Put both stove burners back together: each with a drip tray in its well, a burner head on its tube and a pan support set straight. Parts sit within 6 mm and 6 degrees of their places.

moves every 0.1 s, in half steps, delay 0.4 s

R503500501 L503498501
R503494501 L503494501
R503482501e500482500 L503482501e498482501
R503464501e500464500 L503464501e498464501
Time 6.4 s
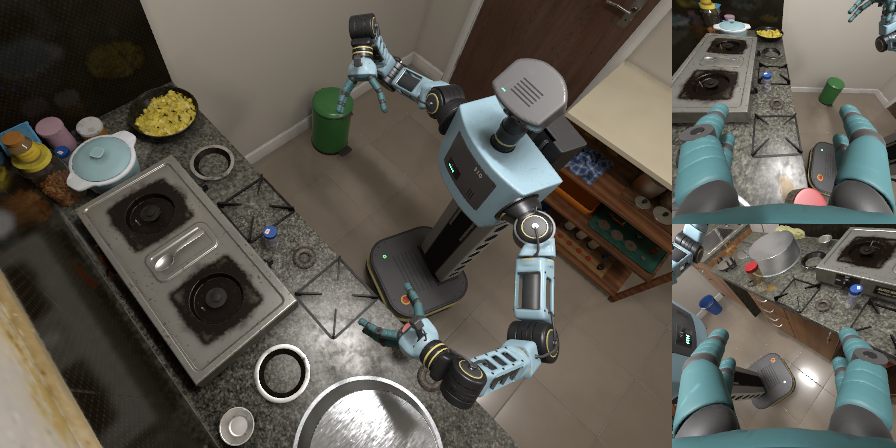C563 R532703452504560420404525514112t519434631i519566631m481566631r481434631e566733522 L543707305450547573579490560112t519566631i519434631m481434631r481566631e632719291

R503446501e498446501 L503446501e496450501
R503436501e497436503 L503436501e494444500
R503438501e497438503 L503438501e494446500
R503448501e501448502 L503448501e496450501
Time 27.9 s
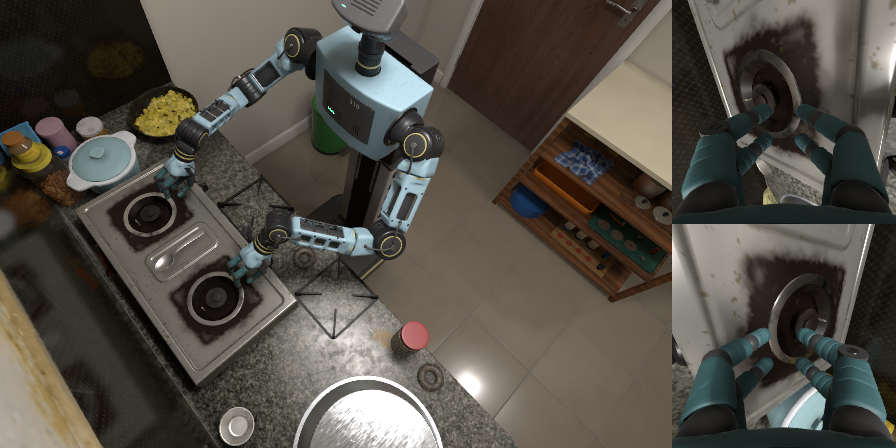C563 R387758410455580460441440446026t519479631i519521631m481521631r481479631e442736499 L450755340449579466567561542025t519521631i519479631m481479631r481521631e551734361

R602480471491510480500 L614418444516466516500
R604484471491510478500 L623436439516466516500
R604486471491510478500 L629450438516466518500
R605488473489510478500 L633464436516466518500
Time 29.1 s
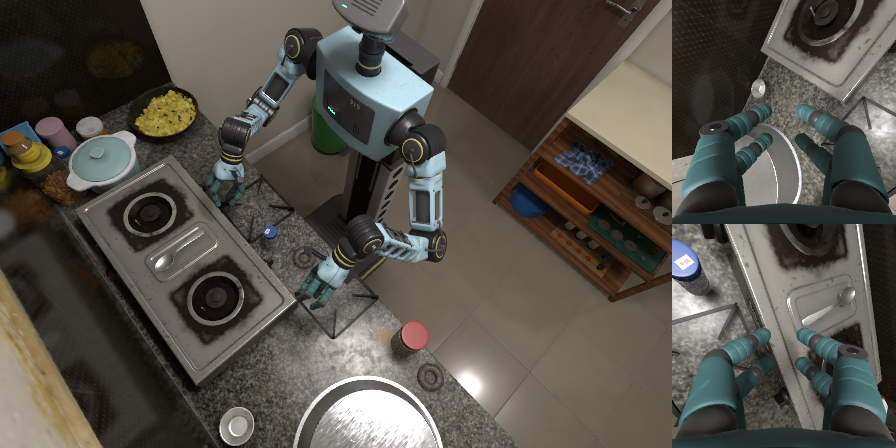C563 R434748396475584452416457467026t519479631i519521631m481521631r481479631e455745485 L502722315447574458513555582025t519521631i519479631m481479631r481521631e581735359

R601514474491510478500 L638530445515464514500
R601518474491510478500 L638536447518464515500
R601522476489510478500 L637542448518464515500
R598530477489510478500 L635550450516464516500
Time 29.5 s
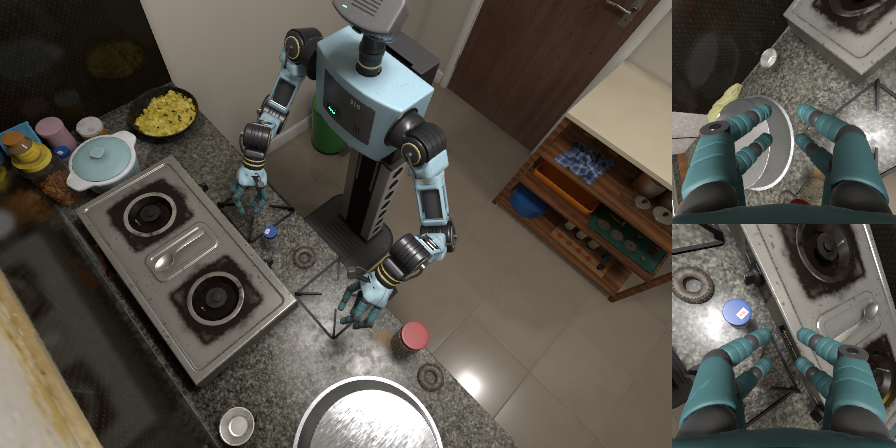C563 R455749390484584448408468477026t519479631i519521631m481521631r481479631e466750480 L529724302448573455487545588025t519521631i519479631m481479631r481521631e592739369

R594538478489510478500 L633556455516464516500
R584546479489510480500 L630564460516464516500
R572550483490510482500 L627574463516464516500
R555554489493508483500 L621586470516464516500
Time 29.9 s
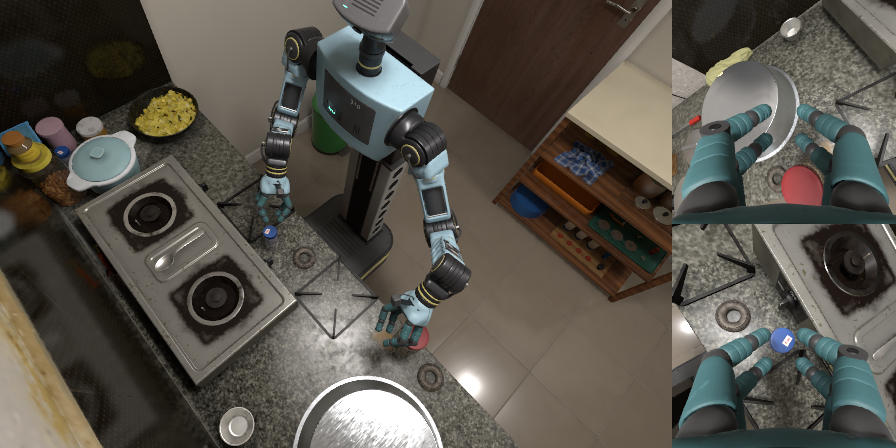C563 R471752386491583444404478483026t519479631i519521631m481521631r481479631e474752478 L550730293450572452467535588025t519521631i519479631m481479631r481521631e594741374

R542554493493506485500 L612596477517464513500
R526552496494504487500e513504527 L597602488515466514500
R515546500494504489500e506504525 L579602498514470512500
R507536502495504491500 L557596509512474511500
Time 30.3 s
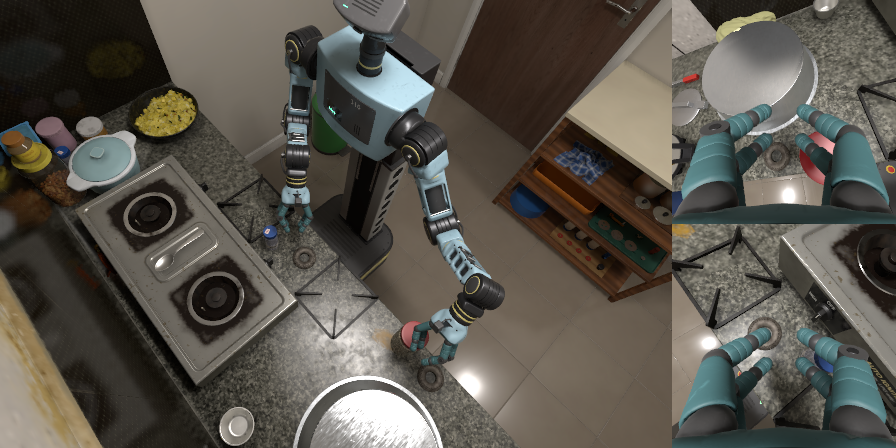C563 R488761381497579439401490492026t519479631i519521631m481521631r481479631e486754482 L576742284453572449444520580025t519521631i519479631m481479631r481521631e595743378

R503526503 L540584512509478508500
R501514504 L525566513508482506500
L514546512506488504500
R499502503 L506526511
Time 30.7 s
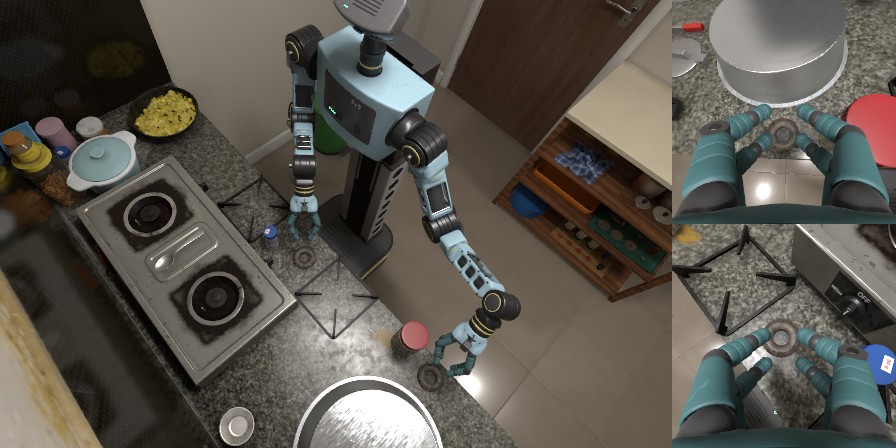C563 R492769380501578437400497495026t519479631i519521631m481521631r481479631e488755485 L591758282455572447430508571025t519521631i519479631m481479631r481521631e595744380

hold
L501500504500498500500
L501498502
hold
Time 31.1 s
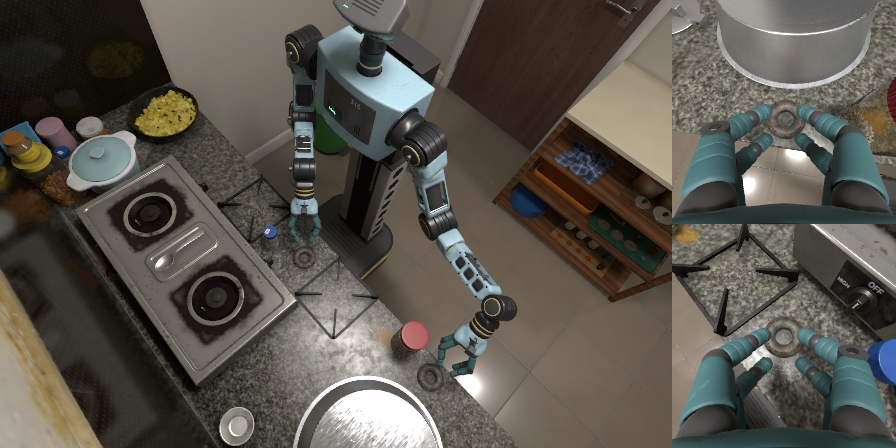C563 R493773380502577436400499496026t519479631i519521631m481521631r481479631e488755487 L597770283458573447422501563025t519521631i519479631m481479631r481521631e594746383

hold
hold
L499498504
R499498504
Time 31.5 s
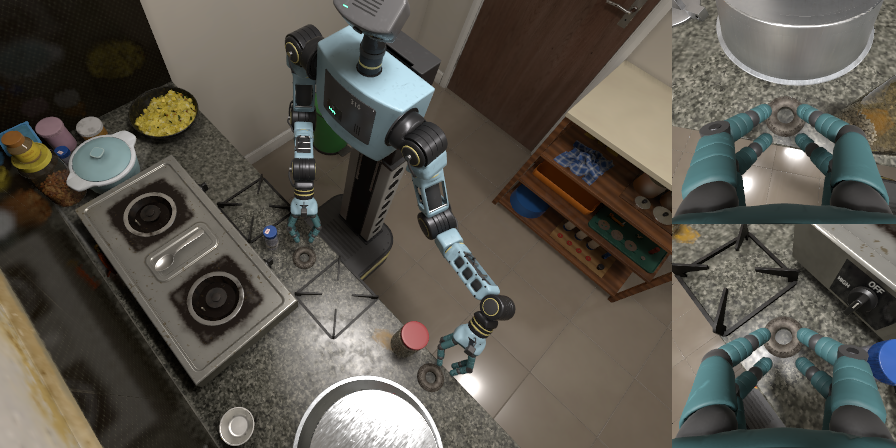C563 R493773380502577436400499496026t519479631i519521631m481521631r481479631e488755487 L597772284458573446421500561025t519521631i519479631m481479631r481521631e593747384

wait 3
R500514487499500498500t500494500i500506500m500506500r500494500 L492508494t500507500i500493500m500494500r500506500
R501528470t500482500i500518500m500518500r500482500 L483520487t500518500i500481500m500482500r500518500
R500542456t500471500i500529500m500529500r500471500 L476532476t500529500i500470500m500471500r500529500
R502550449m500525500 L472540471t500528500i500471500m500471500r500529500
R502552455 L472544471i500480500
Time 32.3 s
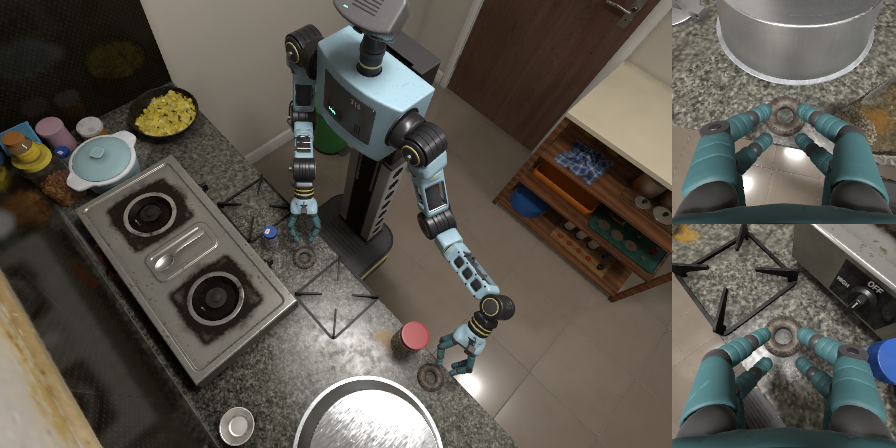C563 R493773380502577436400499496026t519479631i519521631m481521631r481478631e488755487 L597772284458573446421500561025t519521631i519479631m481479631r481521631e593747384

R502548466497502499500 L473542475
R502540479 L479538481
R500530487 L485534486
R501516496 L491528490
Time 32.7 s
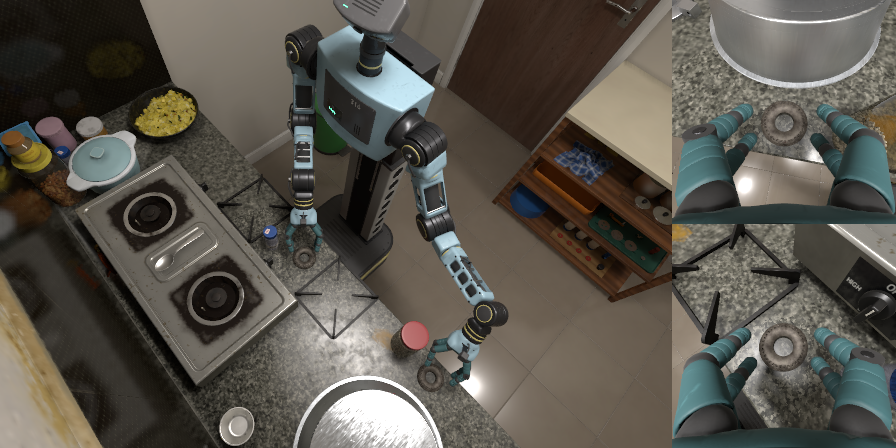C563 R493781371503577436400500496078t519452631i519546632m481546631r481453632e489754481 L593778279458573446421500562082t519550632i519452632m481452631r481548632e590746380

L494520496
hold
L499504503
L499500503
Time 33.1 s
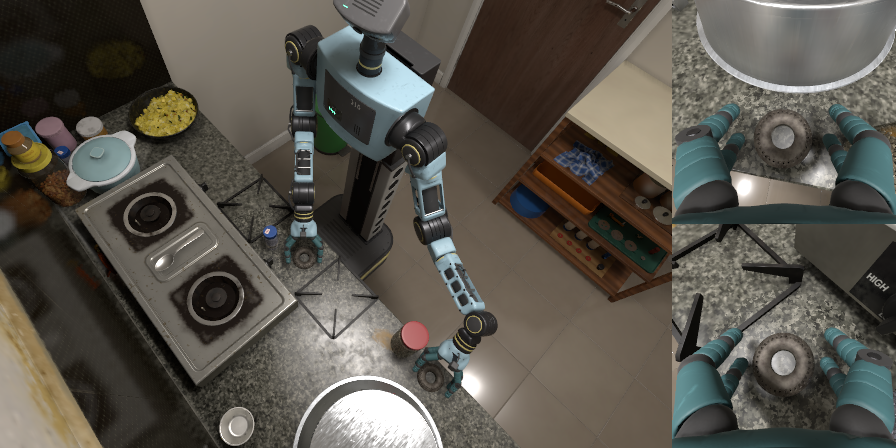C563 R493788367502576436400501497085t519449631i519550631m481550631r481449631e489754479 L589786275458573446421500562093t519555631i519446631m481446631r481554631e588746378

hold
hold
R501502502500498500500t500512500i500489500m500488500r500512500 L500502500t500488500i500511500m500512500r500488500
R503504501501498502500i500488500 L500504500
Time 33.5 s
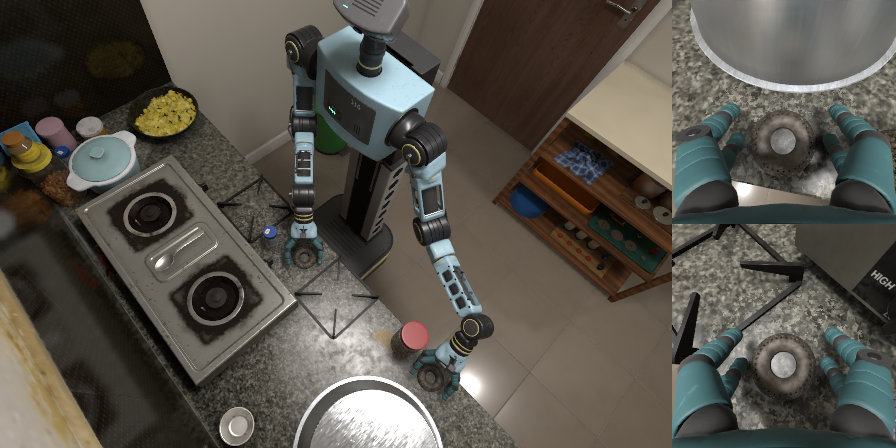C563 R493788367503576435400501497085t519449631i519550631m481551631r481449631e489754479 L589788275458573446421500561093t519555631i519446631m481446631r481554631e588746377

R503504501t500503500i500499500m500499500r500501500 L500504500t500489500i500511500m500512500r500488500
R501502502t500505500i500489500m500488500r500512500 Li500510500m500505500r500496500
Rt500516498i500471495m500468495r500532495 L499500503t500495500i500504500m500499500r500501500
Rt500531493i500452485m500450485r500550485 Li500504500m500499500r500501500
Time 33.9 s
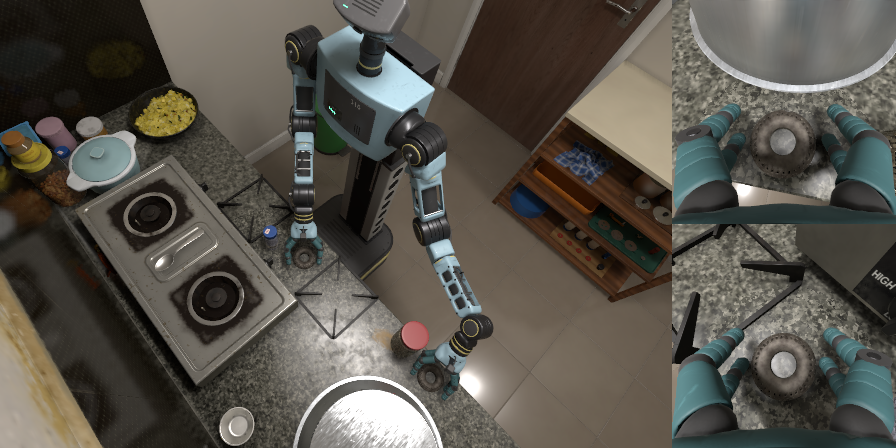C563 R493788367503576436400500496076t519454631i519547631m481546631r481453631e489754479 L588789274458573446421500561084t519550631i519449632m481450631r481550631e588745377

Rt500528493i500458484m500449483r500551484 Li500504500m500507500r500493500
R501498502t500489502i500519503m500495500r500505500 L501494502t500487499i500521497m500525498r500476498
R501488502t500478505m500494500r500505500 L501480502t500476495i500537490m500542491r500459491
R501474502i500536509r500506499 L501462502t500476494i500537488m500544489r500457489
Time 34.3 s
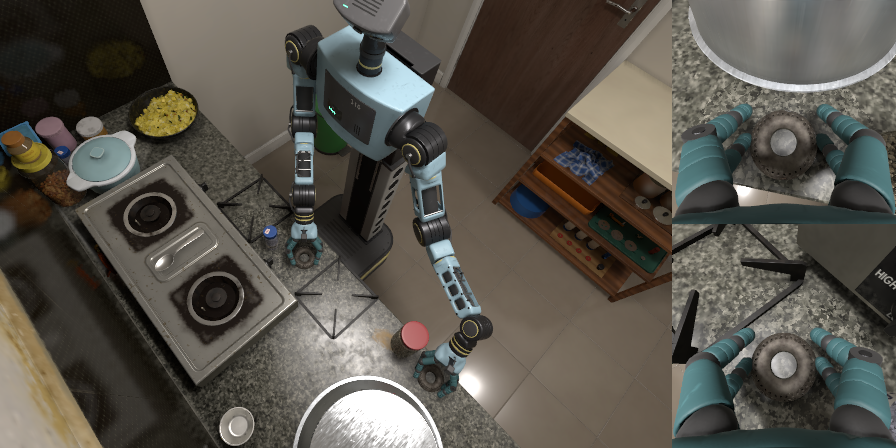C563 R493789367502577436400500496045t519467631i519528631m481543631r481457631e489754479 L588789274458573446421500562065t519541631i519459632m481455631r481545631e588745377

R501454502m500491500r500508500e493498492 L501436502t500510501i500486502m500504500r500495500
R499438504m500490500r500510500 L501412504i500473505m500505499r500494499
R497422505500504500500m500489499r500511500 L499386504r500493499
R491408505500510500500m500488499r500512499e488492476 L497370503i500485501m500508499r500491499
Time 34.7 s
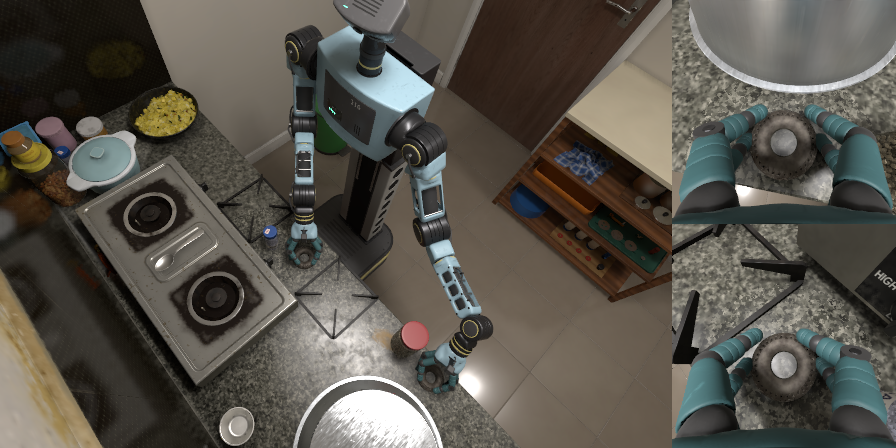C563 R493788367502577436400500496045t519466631i519527631m481544631r481456631e489754478 L588788274458573446421500562025t519524629i519482628m481458631r481543631e588745377

R477398505500516500500m500487499r500513499e476490470 L489360506500504500500m500509500r500490500
R461398510500518500500m500486499r500514499e473488469 L478356509500506500500m500510500r500490500
R442404515500520500500m500485499r500514499e478490471 L455362517500508500500m500511500r500489500
R426414518500520500500m500484499r500515500 L434372523500508500500m500512500r500488500
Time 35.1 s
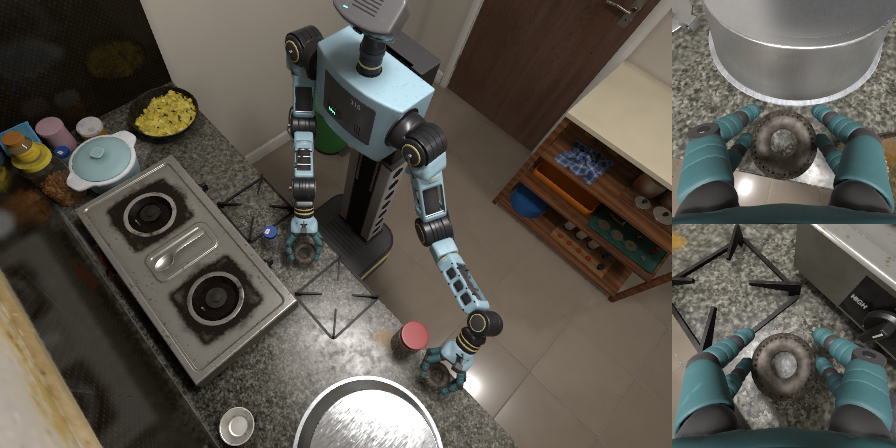C563 R493775367501577436400500498060t519462631i519538631m481544631r481456631e488753476 L588769274458573446421500561058t519538631i519464631m481456631r481543631e590744376

R411428522500520500500m500483498r500516499 L410392533501508502500m500513500r500487500
R400440524500520500500m500482498r500517499 L393410539501508502500m500514500r500486500
R393454526500522500500r500518499 L377432544501508502500m500515500r500485500
R390464525500522500500m500481498r500519498 L370448546500510500500m500516499r500484499
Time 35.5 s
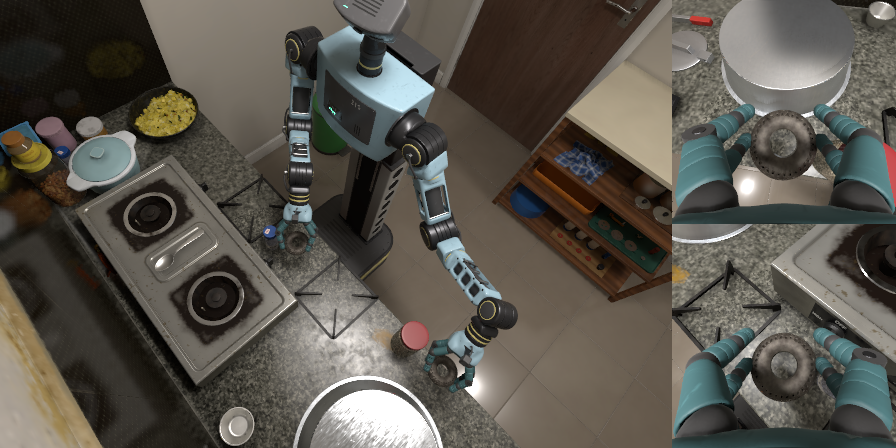C563 R485760368494577436400500508060t519462631i519538631m481544631r481457631e485752473 L583748276457573447423501564060t519539631i519462631m481456631r481543631e592741372

R388472525500522500500m500480498r500520498 L364464548501510502500
R388478525501520502500m500479498r500521498e460490498 L362476548501510502500m500517499r500483499
R387484528501520502500m500478498r500522498e459490503 L360488549501510502500m500518499r500482498
R387490528501520502500m500477498r500523498e459490503 L360494549m500519499r500481498
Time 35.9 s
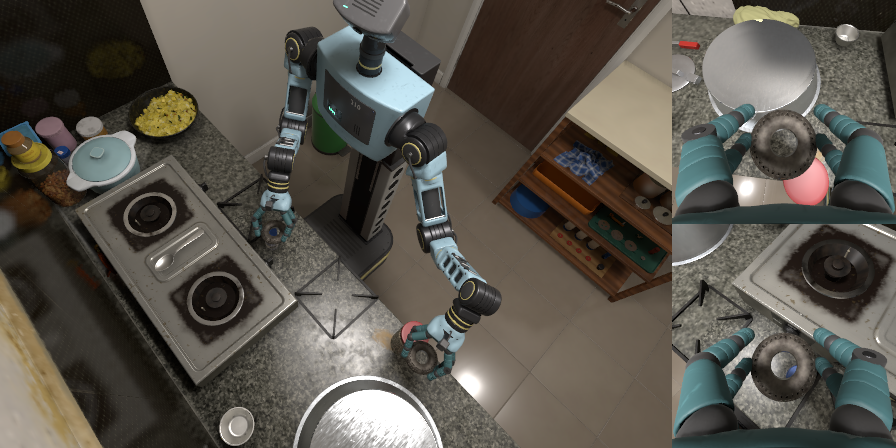C563 R468750372487577437402500521061t519462631i519538631m481543631r481457631e480750470 L564733282455574449426500567060t519539631i519462631m481457631r481543631e588741369

R387494528498522501500e463492503 L360502549501508502500m500520498r500480498
R387498528498522501500m500476497r500524497 L360506549499510503500r500480498
R387500528501522502500m500475497r500525497 L360512549501510502500m500521498r500479497
R387504528501520502500m500474497r500526497 L360516549501510502500m500522498r500478497
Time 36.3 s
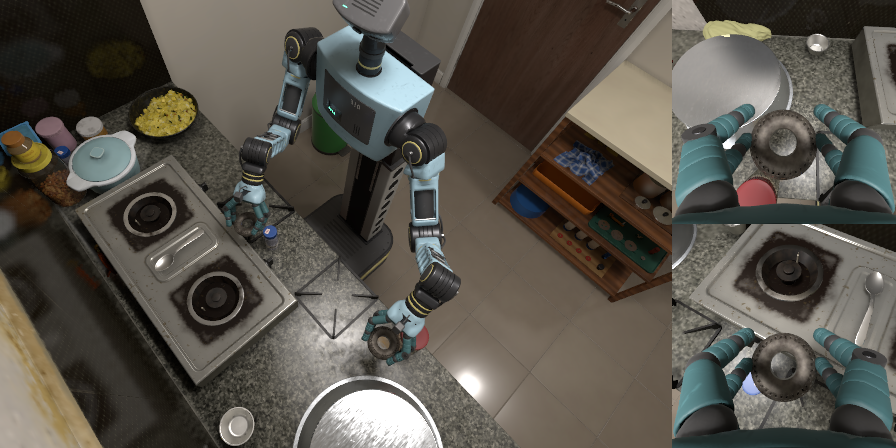C563 R445746377478577440406500534061t519462631i519538631m481543631r481457631e472748470 L536729291453574452429500571060t519539631i519462631m481457631r481543631e579743369

R386506526501520502500m500473497r500527497 L360520549501508502500m500523497r500477497
R387508528498520501500m500472496 L362524548499510503500m500524497r500477497e445502505
R387512528498522501500r500528496 L363528550499510503500r500476497e444500508
R389514527500522500500m500471496r500529496 L365530550499510503500m500525497e440498509
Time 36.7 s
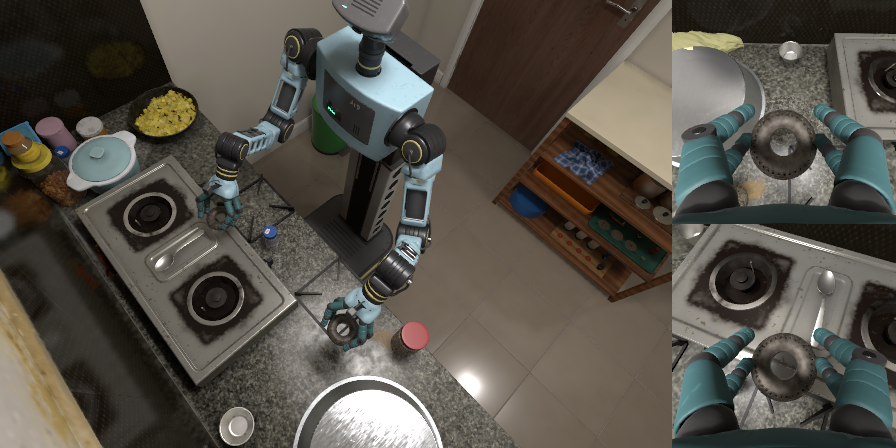C563 R427746380472577443411500545061t519462631i519538631m481543631r481457631e467747471 L515731298450574454432500574060t519539631i519462631m481457631r481543631e573744369

R389516527501520502500m500470496 L365534550501508502500m500526496r500475496e432494511
R391520527501520502500m500469495r500530495 L364536548500508500500m500527496r500474496
R395522525501520502500m500468495r500531495 L364538548498508501500m500528496r500473496
R400522524501518502500m500467495r500532495 L366540547498510501500
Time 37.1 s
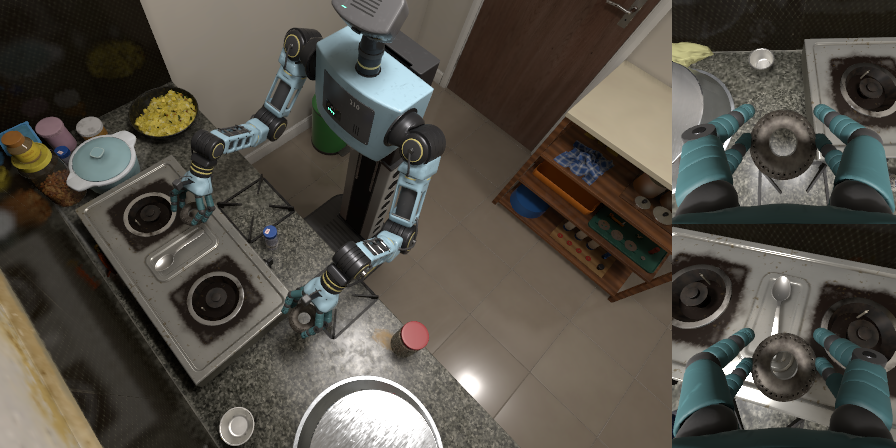C563 R406748385465577446417501555061t519462631i519538631m481543631r481457631e461745471 L490736306448574457436500577060t519539631i519462631m481457631r481542631e563744370

R414520521499516503500m500467494 L369542548499510503500m500529495r500472495
R426520519499514503500m500466494r500533494 L370544548501508502500m500530495r500471495
R440520517500514500500m500465493r500534494 L380544545501508502500
R452518513500512500500 L391542541499508503500m500531494r500470494
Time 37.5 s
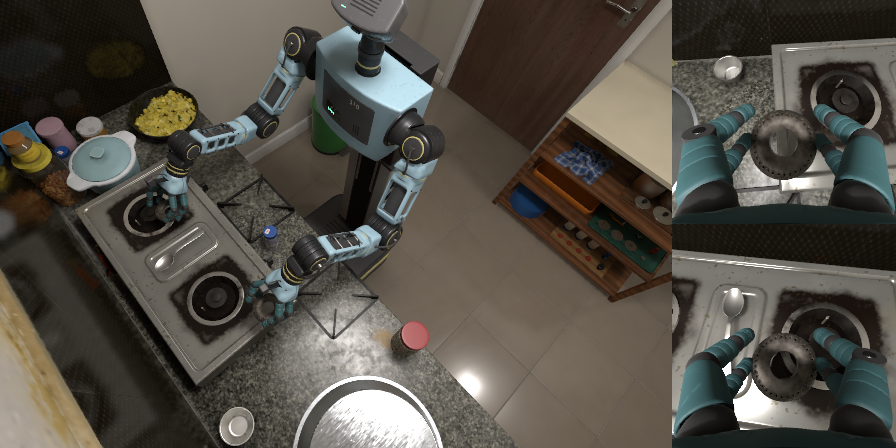C563 R386752389459577452424500565061t519462631i519538631m481543631r481457631e455741470 L466743314446574459440500580060t519539631i519462631m481457631r481542631e551743372

R465518509m500464492r500535493 L410538535m500532494r500469494
R478514505501506502500m500463492r500536493 L429534529498506501500
R491508505 L450530520m500533494r500468494
Rm500462491r500537492 L467522515500504500500m500534493r500467493
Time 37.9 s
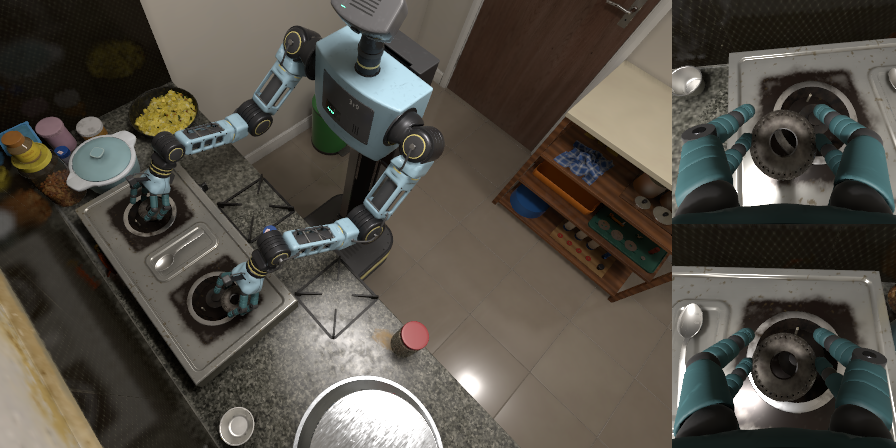C563 R372756392454577455430500572061t519462631i519538631m481543631r481457631e450737469 L443751321444574462444500583060t519539631i519462631m481457631r481542631e538740376

Rm500461492r500538492 L482514510
Rm500460491 Lm500535493r500466493
Rr500539491 Lm500536492r500465492
Rm500459490r500540491
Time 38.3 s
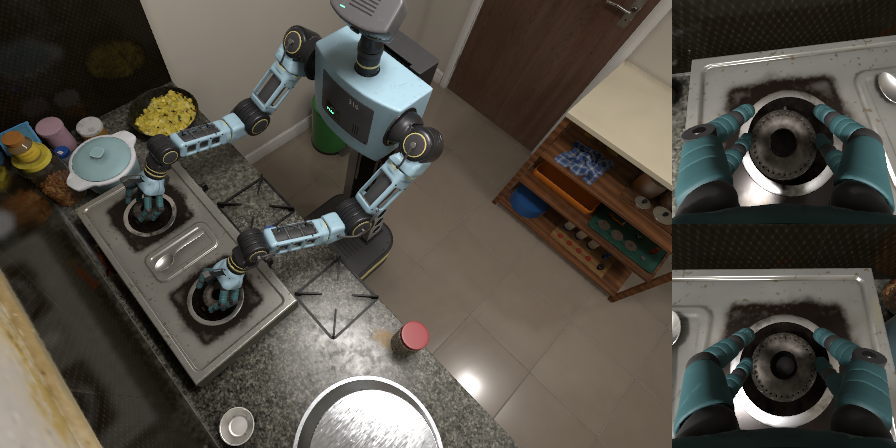C563 R368759393453577457433500574061t519462631i519538631m481543631r481457631e448735468 L430758326443574463446500584060t519539631i519462631m481458631r481542631e530735378

Rr500541490 Lm500537492r500464492
R503500501m500458489 L503500501m500538491
R503510503r500542489 L500510500r500463491
R504520505498500501500m500457489 L498522501499500503500m500539491r500462491
R504524505r500543489 L500526500m500539490
R503522503m500456489 L503522501m500540490r500461490
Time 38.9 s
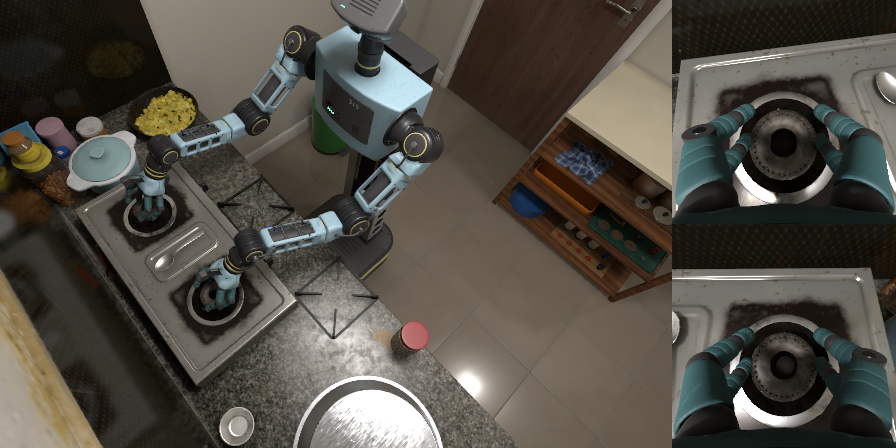C563 R368759393452577457433500574061t519462631i519538631m481543631r481457631e448735468 L429759326443574464447500585060t519539631i519462631m481458631r481542631e528734379

R504512501m500456488r500544488 L503512503
Lm500541490r500460490
hold
Lm500542489
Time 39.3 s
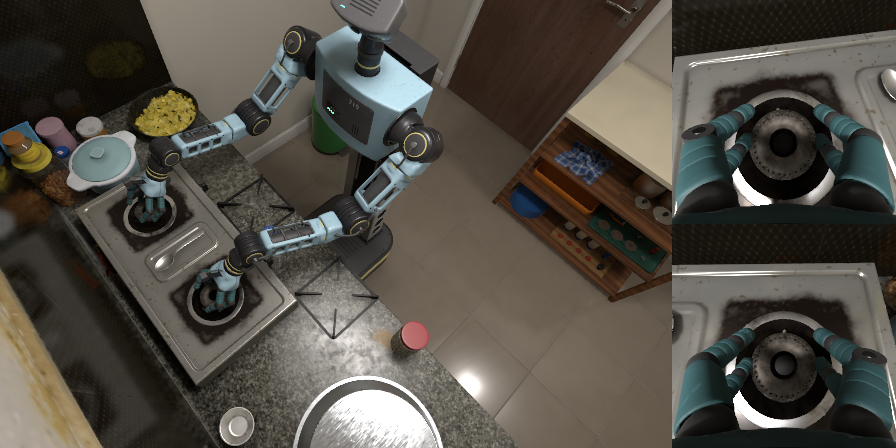C563 R368762393452576457433500574061t519462631i519538631m481542631r481457631e449736469 L428762326442573463447500585060t519539631i519462631m481458631r481542631e529735379

Lr500459490
Lr500459489
Lm500543489r500458489
L504496501
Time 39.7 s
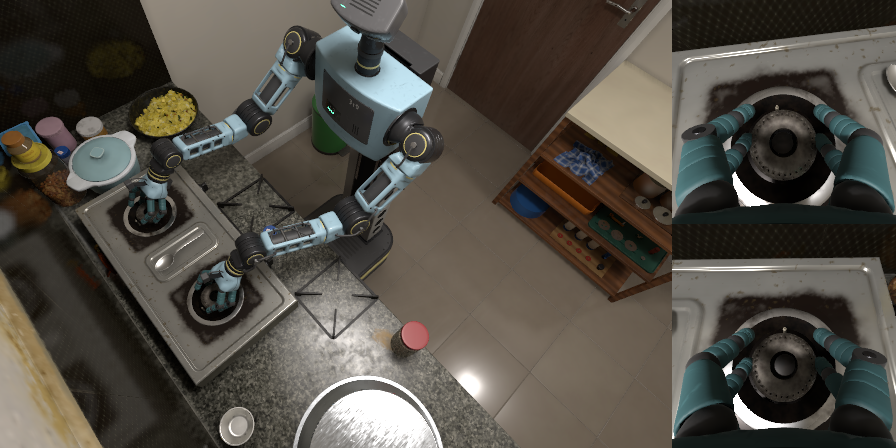C563 R368764393452576456433500574061t519462631i519538631m481542631r481457631e450737469 L428764326442573463447500585060t519539631i519462631m481458631r481542631e529735380

R505496503 L506496498m500544488
Lr500457489
hold
Lr500456488
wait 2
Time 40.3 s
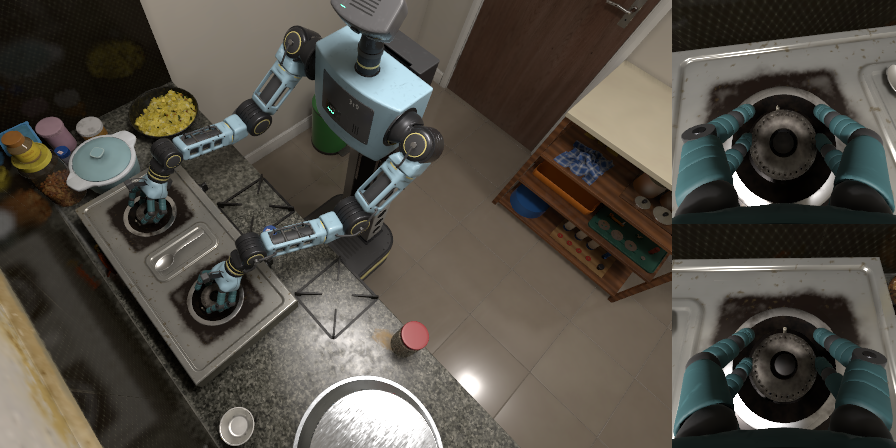C563 R368764393452576456433500574061t519462631i519538631m481542631r481457631e450737469 L428764326442573463447500585060t519539631i519462631m481458631r481542631e529735379

Rt500486500i500513501m500467496r500533496 L503496503t500513500i500486500m500533496r500467496
R504494501t500475499i500525500m500480504r500521504 L503494503t500525500i500475500m500520504r500480504
Rt500475499i500526500m500486507r500514507 Lt500525500i500474500m500513507r500486507
Rm500490507r500509507 Lm500509507r500491507
Rm500494504r500505504 Lm500504504r500495504
R500502500m500498502r500500502 Lm500500502r500499502
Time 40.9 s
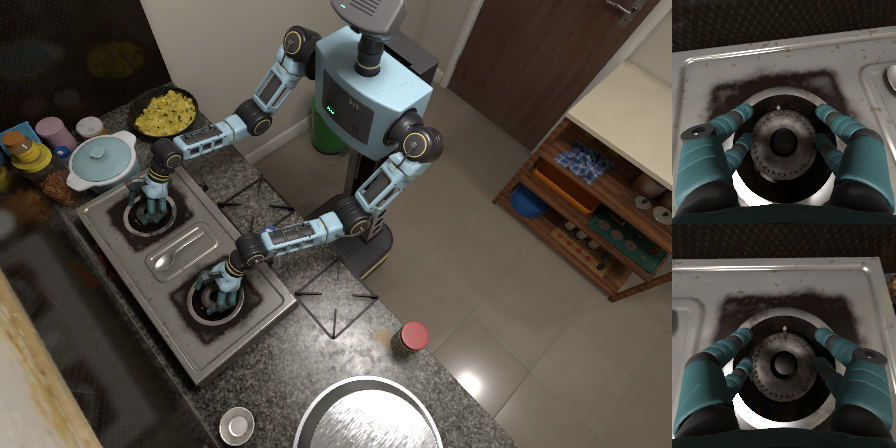C563 R368764393452576456433500574072t519455632i519543632m481543632r481457631e450737469 L428764326442573463447500585072t519545632i519457631m481458632r481543632e529735379

Rm500503500r500496500 Lm500495500r500503500
R500500500m500507499r500492499 L502500499m500491499r500508499
R502494499m500510497r500489497 L502494499m500488497r500511497
R503484501m500516495r500485495 L504484501m500484495r500516495
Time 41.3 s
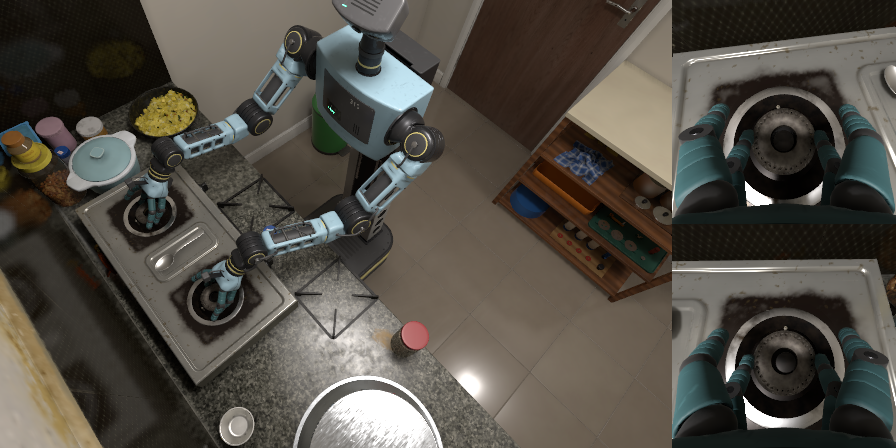C563 R369763394452576456433500574112t519434631i519566631m481545638r481456638e450737469 L429763326442573463447500585112t519566631i519434631m481456638r481544638e529735379

R503468503500500500500m500515494r500485494 L507466502500502500500m500486494r500515494e498490486
R508456504502498499500m500512495 L513450502501504497500m500489495r500512495
R530452514506492498500r500493497e490498509 L545448502502508493500
R555456527509484495500 L582458505505512488500
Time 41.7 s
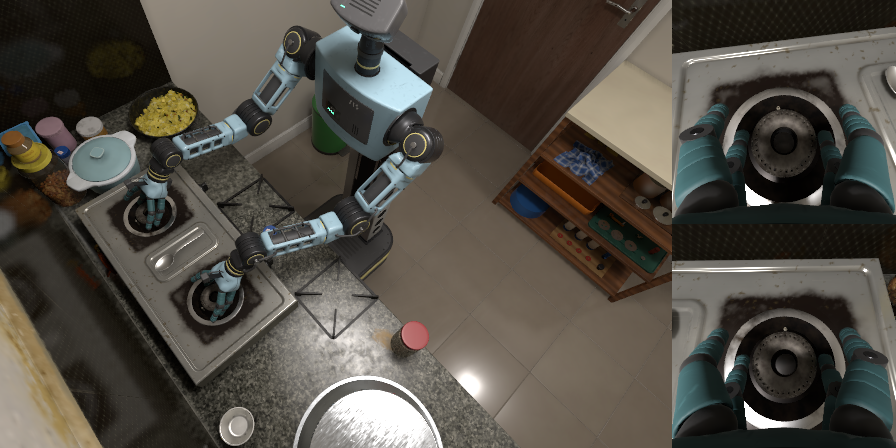C563 R368763393452576456433500574112t519434631i519566631m481554636r481445636e449737469 L428763326442573463447500585112t519566631i519434631m481445636r481554636e529735379

R578470540513480494500 L612476510505516484500
R593484548515476493500 L628490512505518484500
R600498550517476493500 L632502512505520482500
R603508551516474491500 L631508510505520482500
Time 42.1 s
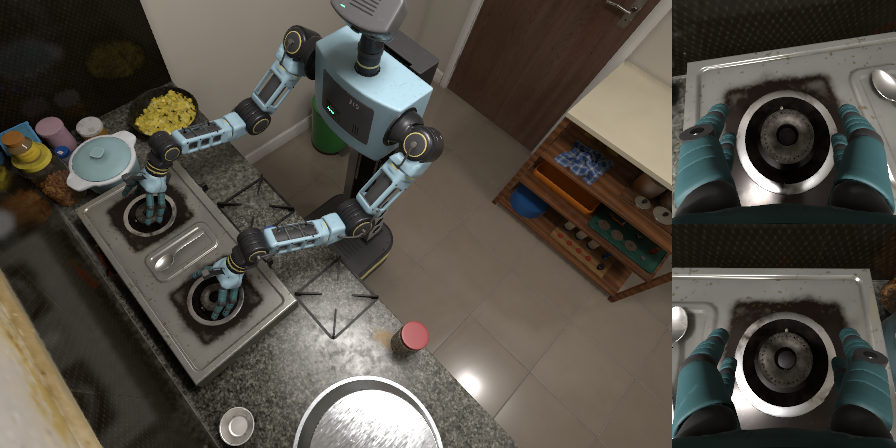C563 R372755395455578457430499571112t519434631i519566631m481565631r481435632e449737471 L435755327443575467450501587112t519566631i519434631m481435632r481566631e533737377

R602514549516474491500 L631514510507518481500
R602518549516474491500 L631516510507518481500
R601520552518474490500 L632518512507518481500e588514493
R601520552518474490500 L632520512504520480500
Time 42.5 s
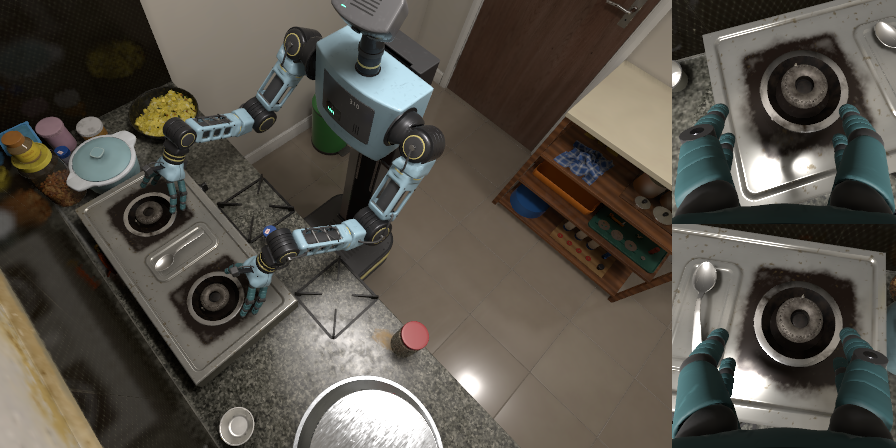C563 R389754404464583458420496560112t519434631i519566631m481566631r481434631e454743478 L458754329448581475461503592112t519566631i519434631m481434631r481566631e547743375

R601522552518474490500 L630522513506520479500
R600526550516474491500e528518548 L630524511506520479500
R600528550516476491500e529514550 L630526511507518481500
R600528550516476491500 L630526511505518482500
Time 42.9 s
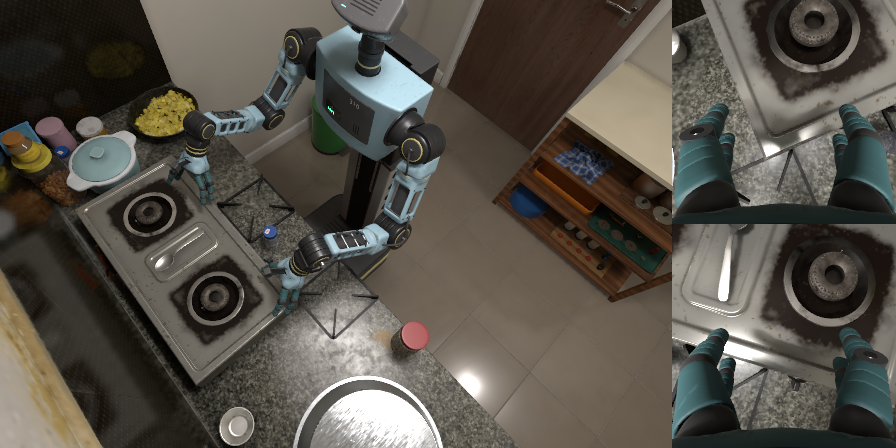C563 R405757411473588461412495548112t519434631i519566631m481566631r481434631e458747485 L478757331453586482470504595112t519566631i519434631m481434631r481566631e559747375

R598530550518474490500 L630528511505518482500e600484510
R598532550518474490500 L628530512506520479500e607472506
R591532547516476491500 L625530510507518481500e604466511
R585532542514478491500 L619532510507518481500e602456511
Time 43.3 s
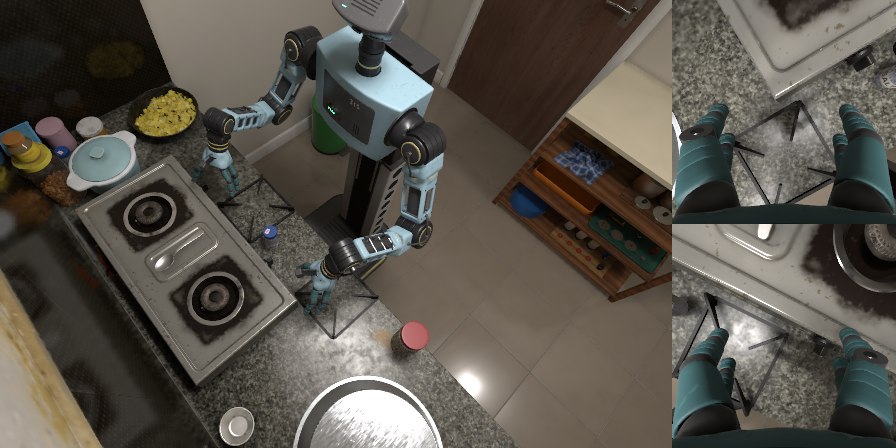C563 R425762421484593467405495532112t519434631i519566631m481566631r481434631e466751496 L504762333462592490483504599112t519566631i519434631m481434631r481566631e579748377

R570530536513480494500 L604530511505516484500e586460514
R558528530511484494500 L585528509504514486500
R541524523509488495500 L561526508503510489500
R526522517505492496500 L539522504
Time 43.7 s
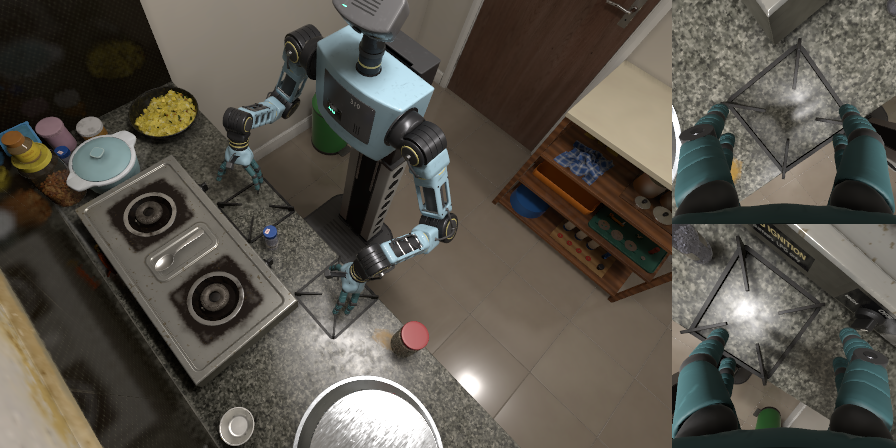C563 R441767429493596474401498517112t519434631i519566631m481566631r481434631e472752504 L526767335472596497495502600112t519566631i519434631m481434631r481566631e598742380

R514514510503496497500 L522514503501504496500
hold
hold
hold
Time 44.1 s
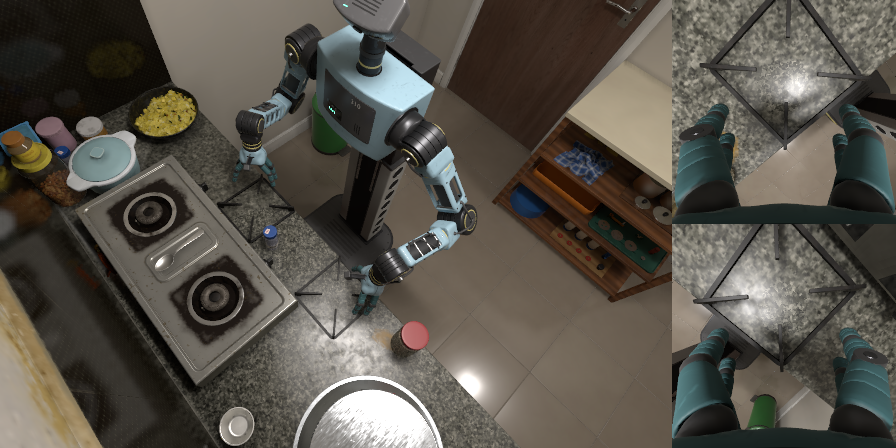C563 R450771433497598479400499509112t519434631i519566631m481566631r481434631e475752509 L538772336478597500502500600112t519566631i519434631m481434631r481566631e606739382

hold
hold
R499500503 L499500503
R497502503
L499500504
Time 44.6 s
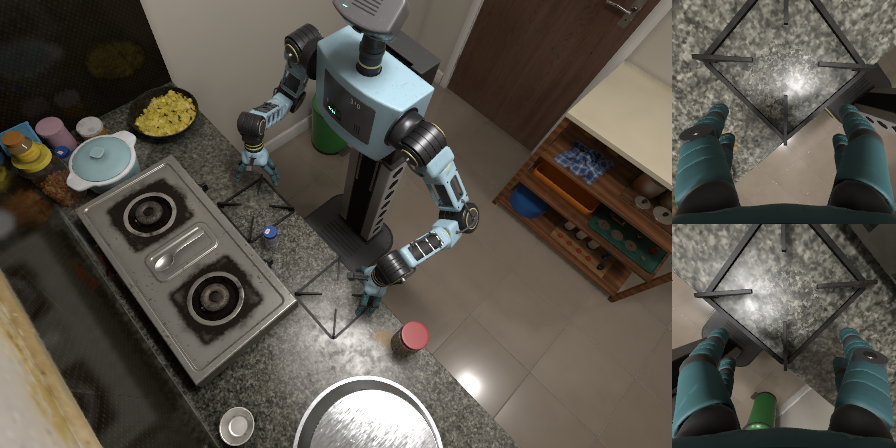C563 R451773434499598480400500508112t519434631i519566631m481566631r481434631e475752510 L540773336479598501503499600112t519566631i519434631m481434631r481566631e608738383

R499500503
hold
L501498502
hold
R501504502t500513501i500488500m500488500r500512500 L501502502t500488500i500512500m500512500r500488500
R501510504 L499510504
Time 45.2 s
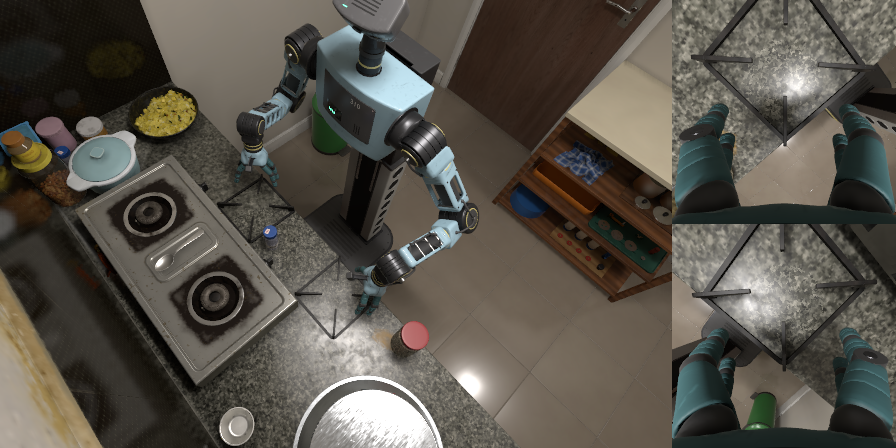C563 R450773434499598480400500508112t519434631i519566631m481566631r481434631e475752510 L539773336479598501503499600112t519566631i519434631m481434631r481566631e608738383

R501520504t500512500i500489500m500489500 L500520506i500512500m500511500r500489500
R501524504t500510499i500490499m500490499r500509499 L500524506497498499500t500491499i500511499m500510499r500490499
R501528504498498501500t500510499i500489499m500489499r500510499 L500528506t500490499i500511499m500510499r500490499
R499532504t500511500i500489500m500489500r500511500 L499530504t500489500i500511500m500510500r500489500
R499532504t500512500i500488500m500488500r500511500 L501530504t500488500i500512500m500511500r500488500
R501530504t500512500i500487500m500487500r500512500 L501528504t500488500i500513500m500512500r500488500
